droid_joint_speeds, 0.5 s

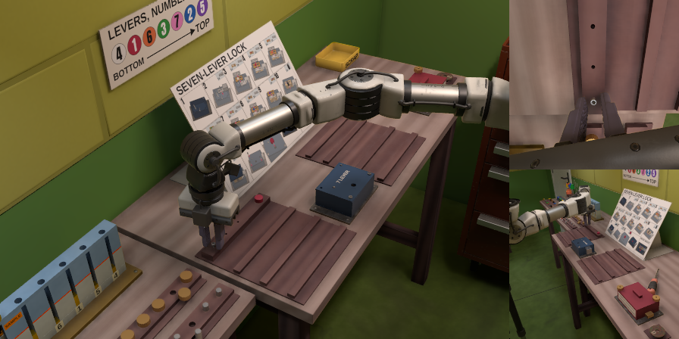R joints -21 91 -93 53 -87 89 -34, 689 502 24, -1 0 -100, -95 -32 1, 20. Torso joints 644. Base. Camera 15 1150 882, 52 -61 -59, -78 -63 -4

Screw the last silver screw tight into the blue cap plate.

[0.00, 0.00, 0.00, 0.00, 0.00, 0.00, 0.00, 0.98, 0.000, 0.000, 0.000, 0.000]
